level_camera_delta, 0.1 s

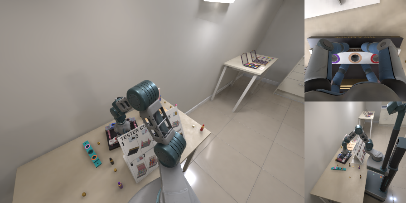R -202 712 477, -1 100 1, -94 -1 33, 50, tips 0 -34 157, 34 0 157, 0 36 157, -36 0 157. Base. Camera 759, 0 63 78, 100 0 0

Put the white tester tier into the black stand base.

R500499500500500500504t500496500i504500500m500503500r496500500 B500500500
